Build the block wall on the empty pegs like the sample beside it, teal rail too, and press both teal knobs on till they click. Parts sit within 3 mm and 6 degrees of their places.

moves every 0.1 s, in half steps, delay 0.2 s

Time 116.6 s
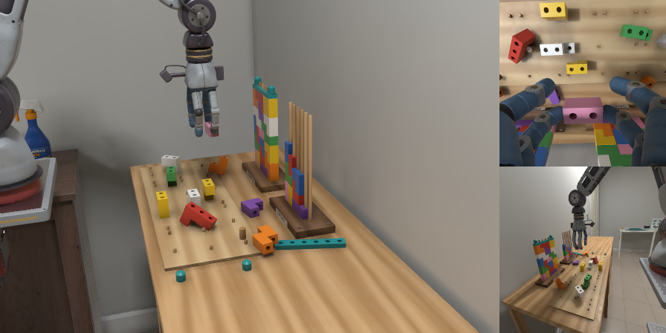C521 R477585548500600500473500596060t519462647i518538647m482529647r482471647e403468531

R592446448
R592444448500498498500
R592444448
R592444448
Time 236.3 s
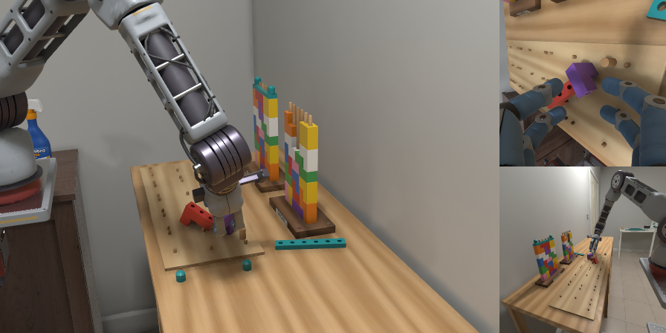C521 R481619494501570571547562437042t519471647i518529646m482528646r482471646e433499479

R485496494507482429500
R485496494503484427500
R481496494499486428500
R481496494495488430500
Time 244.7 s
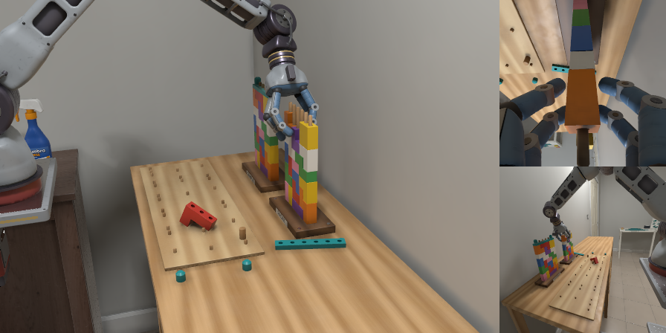C521 R523589532515585449596500527036t519474646i518526646m482523647r482476647e434490542

Rm500499500r500501500
Rr500502500
hold
Rm500499500
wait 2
R500478500t500497500i500503500m500504500r500495500
R500452500
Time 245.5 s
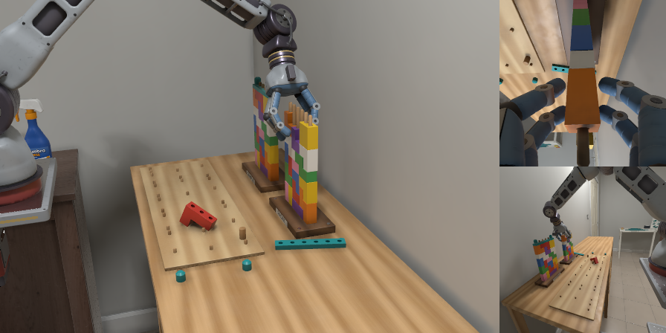C521 R523589532515585449596500527036t519474646i518526646m482525647r482476647e434490542

R498416500r500496500
R493398495
R480390484504506497500
R466404470507516495500
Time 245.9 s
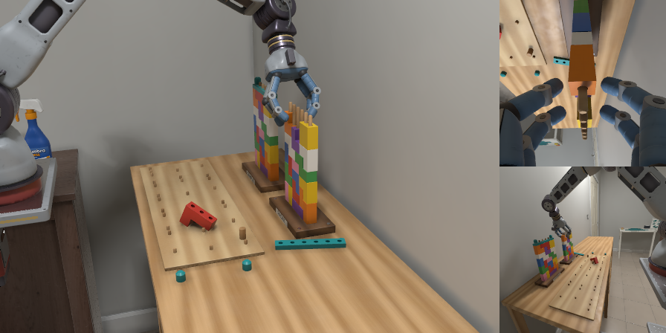C521 R522575532515585449596500527042t519471646i518528646m482528647r482471647e429485540

R454440458515536492500
R447478450523554489500
R447508450527566488500
R450520454525568491500
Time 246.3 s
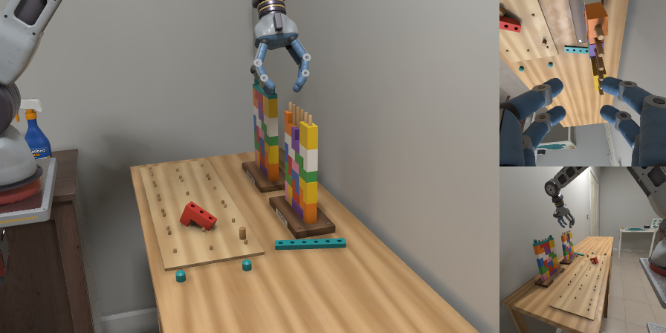C521 R514562524509589455600493505042t519471646i518529646m482529647r482471647e420478534

R457532461523568493500
R461534465520568495500
R464536468518570498500
R466536470516572500500
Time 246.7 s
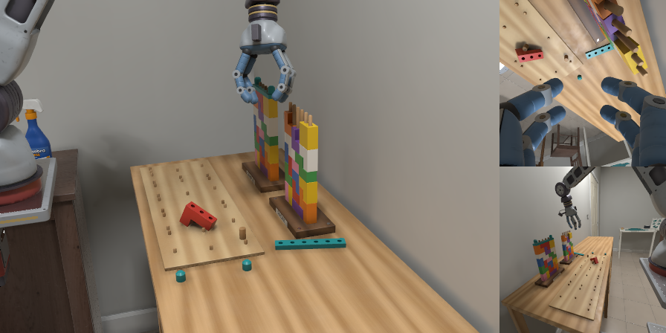C521 R504567516496595468590490458042t519471646i518529646m482529647r482471647e418476527

R464538472514572502500
R467540476513570504500
R467544480511570507500
R467546482509570509500
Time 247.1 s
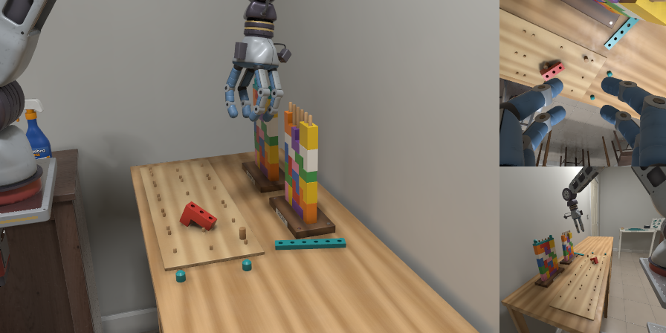C521 R497575511483597484559496419042t519471646i518529646m482529647r482471647e420477521

R466548484508572513500
R466550486504570516500
R466554490502570518500
R465558493501570520500
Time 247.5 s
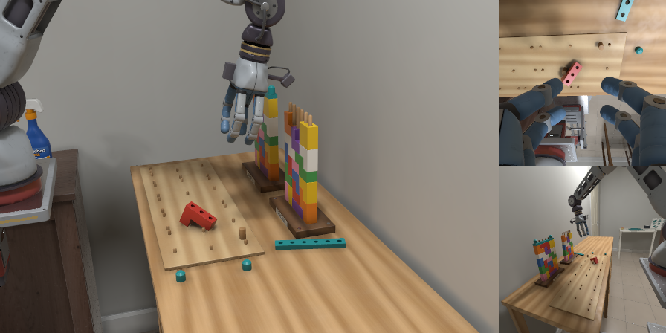C521 R490585509471596500514504401042t519471646i518529646m482529647r482471647e425480516

R463568497499568522500
R460576501497564525500
R457590510498544516500
R455596514499522508500
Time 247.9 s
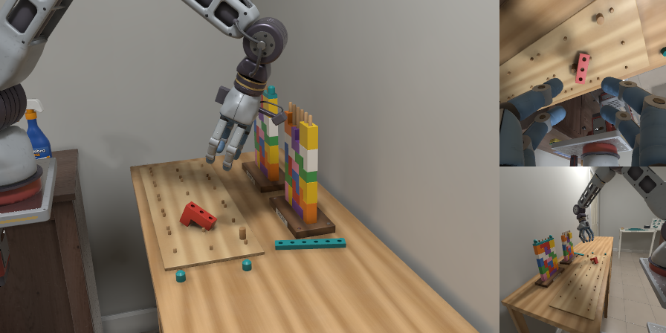C521 R481600509460590517462500407042t519471646i518529646m482529647r482471647e431485510

R462582515
R473558512
R487530506
hold
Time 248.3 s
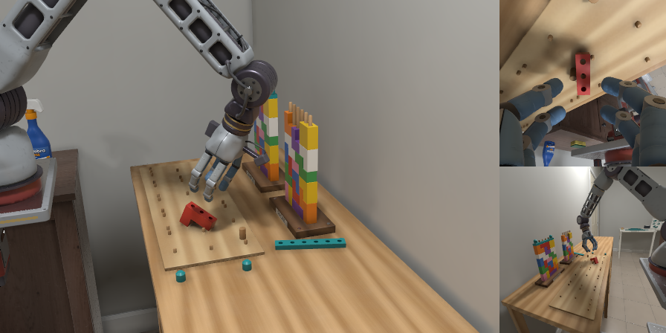C521 R474615511459589518458499409042t519471646i518529646m482529647r482471647e435490509

R500500500
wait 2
R494514501t500503500i500497500m500497500r500503500
R486530502500502500500i500495499m500494498r500506498
R478546505t500501500i500499500m500499500r500502500
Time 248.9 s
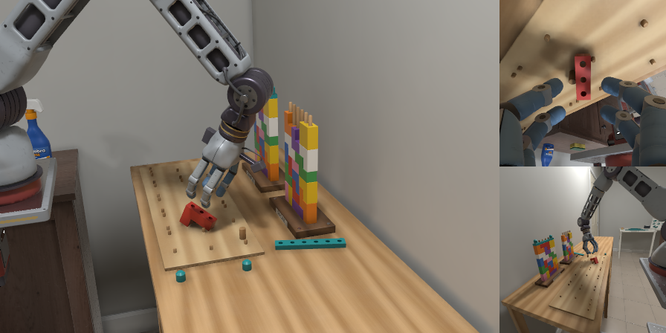C521 R474615511459589518458499409042t519471646i518529646m482529647r482471647e436490510

R477552507t500501500i500498500m500498500r500502500
R481544509i500501501m500501501r500499501
R489526506
hold
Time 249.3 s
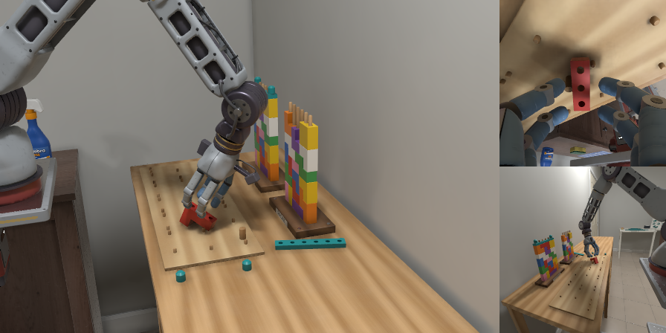C521 R469624512459589519457499410036t519474646i518526646m482525646r482474647e439493509

hold
hold
Rt500501500i500498500m500498500r500503500
Rt500505500i500494500m500495500r500506500
Rm500495500
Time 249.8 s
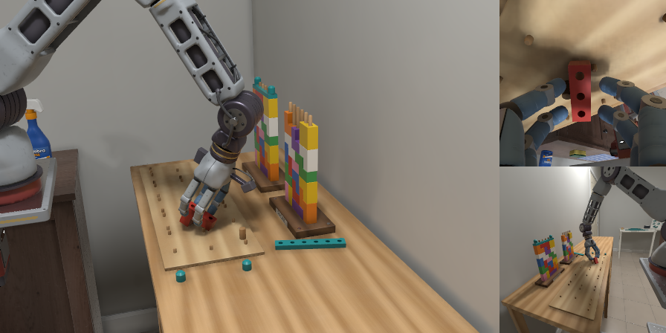C521 R469626513459589519457499410036t519474646i518526647m482525647r482474647e439494509

Rt500505500i500494500m500495500r500506500
Rt500504500i500494500m500495500r500506500
Rt500504500i500494500m500495500r500506500
Rt500504500i500494500m500495500r500506500
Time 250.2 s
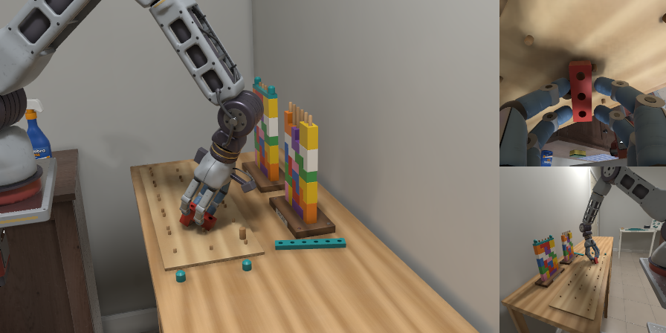C521 R469626513459589519457499410022t519481646i518518647m482519647r482482647e439493509

Rt500502499i500495498m500495498r500505498
R500502500t500506497i500489495m500489496r500512495
Rt500511495i500483492m500484493r500517492
R500496502m500484493r500518492
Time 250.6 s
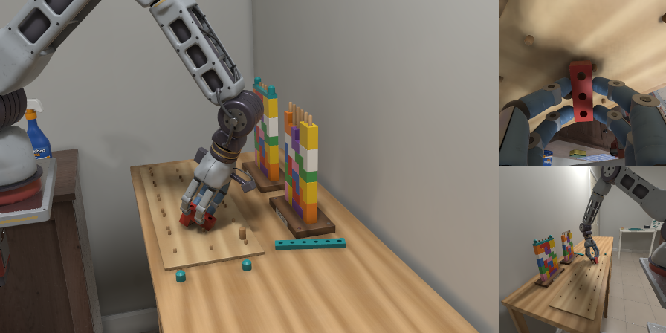C521 R469626513459589519457499410019t519482646i518516646m482518647r482483647e439494509

R504476501r500517493
R510452503502496498500i500485494
R529426506507480491500
R548412512512460484500
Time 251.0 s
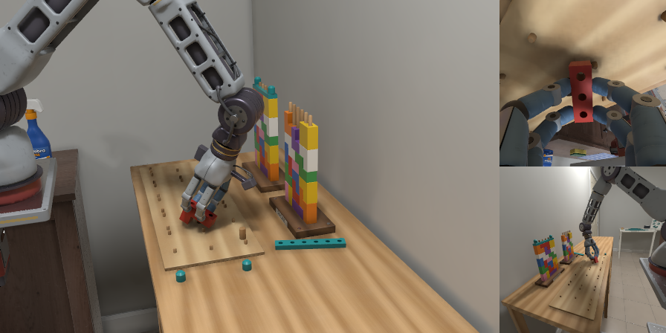C521 R470622513460590519458500409018t519482646i518516646m482517646r482484647e437491510

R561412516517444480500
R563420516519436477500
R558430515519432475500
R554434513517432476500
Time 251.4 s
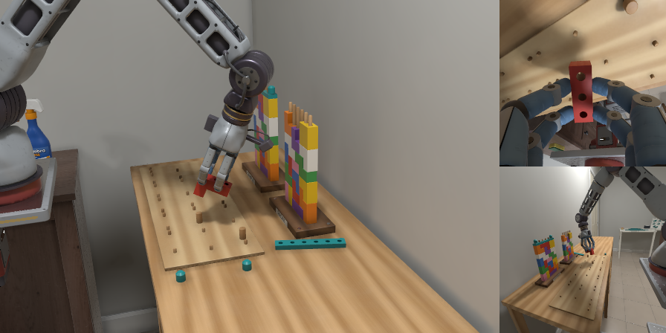C521 R482603516467593515497515401018t519482646i518516646m482517646r482484647e431485514

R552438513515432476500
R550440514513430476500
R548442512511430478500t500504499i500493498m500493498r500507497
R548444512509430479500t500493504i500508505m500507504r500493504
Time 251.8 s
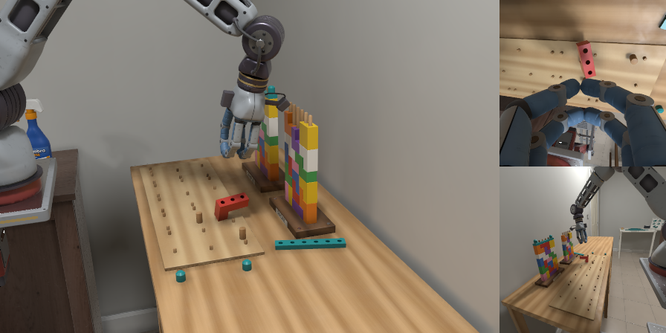C521 R491592518475596511540521411000t519491643i518504642m482507642r482495642e427482516

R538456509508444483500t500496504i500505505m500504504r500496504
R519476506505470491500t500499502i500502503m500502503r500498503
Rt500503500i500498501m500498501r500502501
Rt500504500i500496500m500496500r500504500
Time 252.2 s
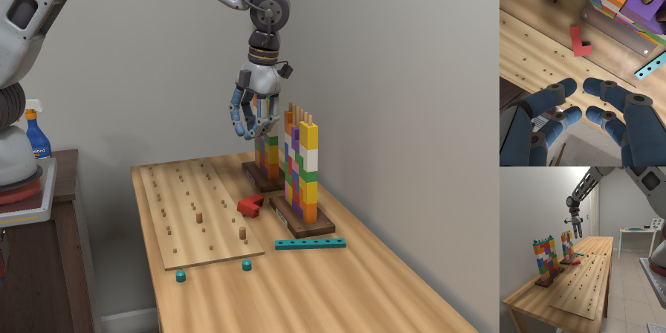C521 R499584520482598509572519433006t519487646i518509646m482511646r482491646e426480518

Rt500504500i500496500m500496500r500504500
R501506504502500498500t500497500i500507500m500505500r500494500
R499524510505498493500t500492500i500512500m500509500r500489500
R499542520510498487500t500489500i500514500m500512500r500487500
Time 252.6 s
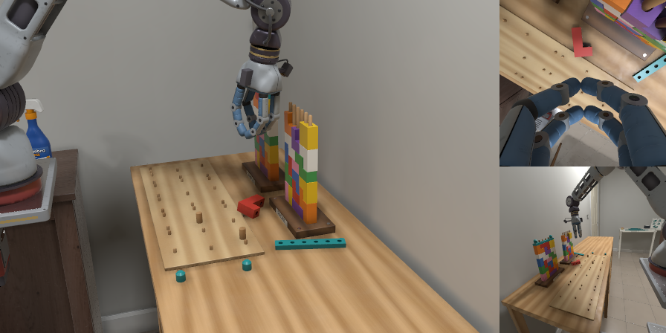C521 R499584520482598509572519434000t519490646i518507646m482509646r482493646e426481518

R497560527517496478500t500489500i500513500m500512500r500487500
R496566531520496471500t500489500i500512500m500512500r500488500
R496566529522496467500t500491500i500510500m500510500r500490500
R496562529522496467500
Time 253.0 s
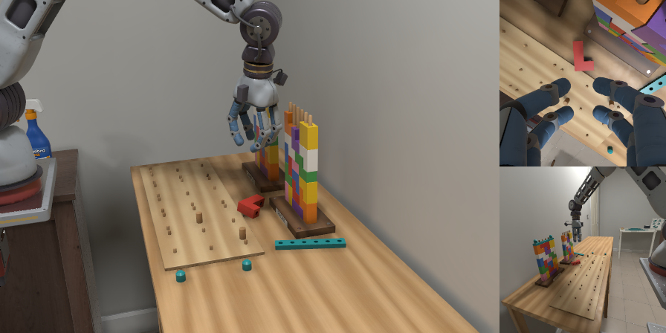C521 R499595526495598519576516437031t519476646i518523646m482523646r482477646e424480518

R497562527522496467500
R498564529520496467500
R498564529518498467500r500499500
R497560527514498472500
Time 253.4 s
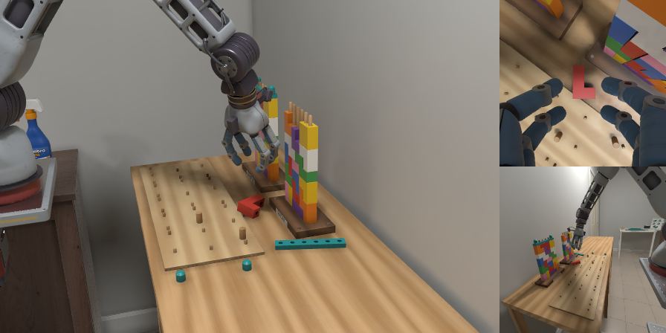C521 R499607532515593533581507441043t519471646i518529646m482529646r482471646e425480516

R499548520512498480500
R500532512506500487500
R501516506503500494500
hold
